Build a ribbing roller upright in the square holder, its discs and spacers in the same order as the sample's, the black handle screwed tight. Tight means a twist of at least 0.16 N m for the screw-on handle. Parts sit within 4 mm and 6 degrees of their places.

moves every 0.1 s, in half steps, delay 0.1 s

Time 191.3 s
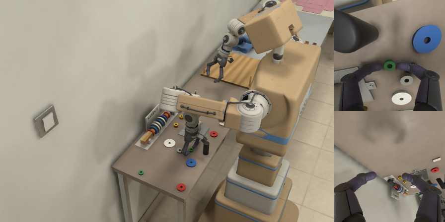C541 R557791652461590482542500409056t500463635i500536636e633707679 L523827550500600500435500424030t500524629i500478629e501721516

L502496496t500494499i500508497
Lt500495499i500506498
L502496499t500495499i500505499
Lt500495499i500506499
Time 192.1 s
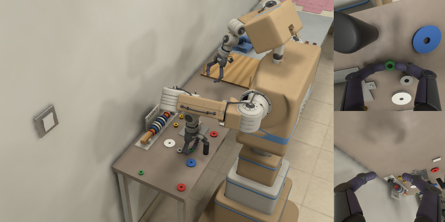C541 R557791652461590482542500409056t500463635i500536636e633707679 L523827550500600500435500424017t500518629i500485629e501721516

L500484497t500494498i500509496
L502460499
L501434502500504500500
L503410510500510500500
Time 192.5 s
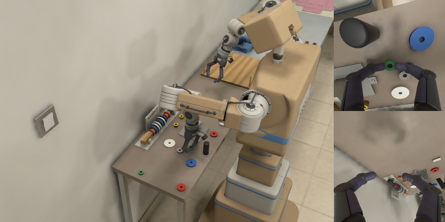C541 R557791652461590482542500409056t500463635i500536636e633707679 L523821550500600501435500424017t500518629i500484629e501718515

L505392519500516500500
L507380528499522498500e521408503
L507376530497526500500
L507372533499528498500
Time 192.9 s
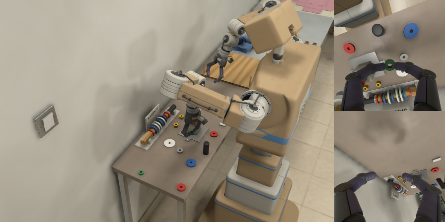C541 R557792652461590482542500409056t500463635i500536636e633707679 L524798555500600501425500433017t500518629i500484629e503702514

L506376532499526498500
L506376532500526500500
L508376532500526500500e548424502
L508376532499526498500e555426504
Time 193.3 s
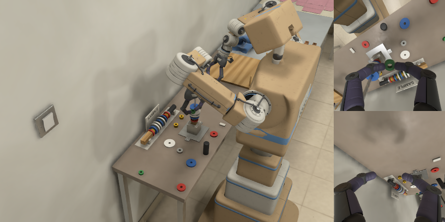C541 R557791652461590482542500409056t500463635i500536636e633707679 L525772562499600501414500449017t500518629i500484629e510684513

L509380539499526498500
L513418559499522498500
L516462578500516500500
L512496571500508500500
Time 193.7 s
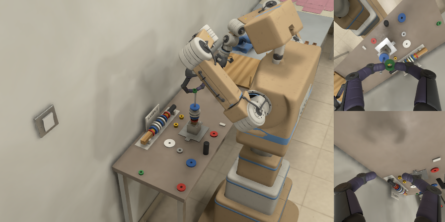C541 R557791652461590482541500409056t500463635i500536636e633707679 L527752573500600500407500464017t500518629i500484629e522671516

L508512548
L505514525
L503510513
L504504507
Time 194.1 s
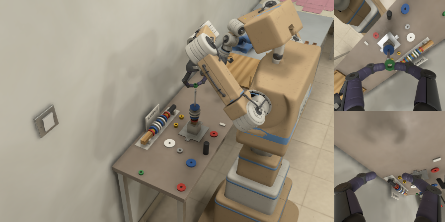C541 R557791652461590482542500409056t500463635i500536636e633707679 L529754583500600499406500466017t500518629i500484629e528674527

L504502505
hold
hold
hold
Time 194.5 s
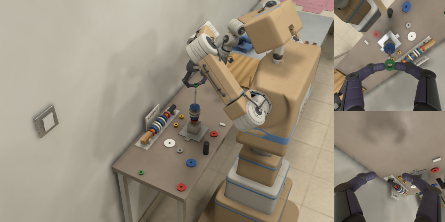C541 R557791652461590482542500409056t500463635i500536636e633707679 L529755585500600500406500466017t500518629i500484629e529674529

L502510496
L502522496
L502530496
L502534496501500502500
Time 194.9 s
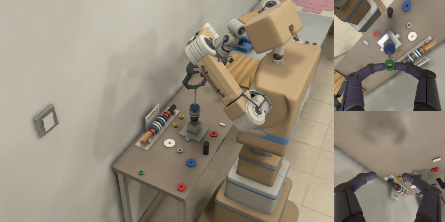C541 R557791652461590482542500409056t500463635i500536636e633707679 L529758584500600500406500466017t500518629i500484629e528676529

L502536496508500504500
L501536494515500506500
L501540494530500511500e454516463
L501546494545500517500
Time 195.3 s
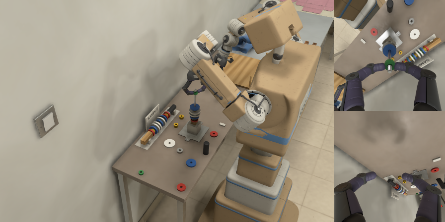C541 R557791652461590482542500409056t500463635i500536636e633707679 L529767584497600508406499466017t500518629i500484629e522680528

L503552495547500516500
L503560495541502512500
L503560497525502508500
L502554496
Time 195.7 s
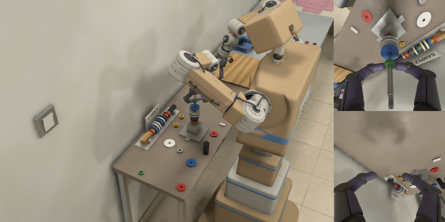C541 R557791652461590482542500409056t500463635i500536636e633707679 L529779585487592537406500467017t500518629i500484629e512686520

L502530496
L500510497
hold
hold
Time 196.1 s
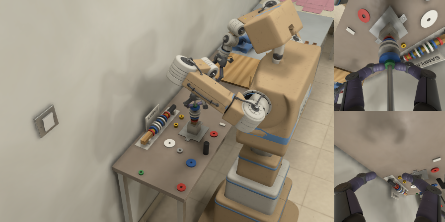C541 R557791652461590482541500409056t500463635i500536636e633707679 L529784585486591538406500467017t500518629i500484629e510692522

Lt500496498i500508496
L500496497t500499500i500503499
L502494496t500501500i500499500
L504494492t500503500i500497500
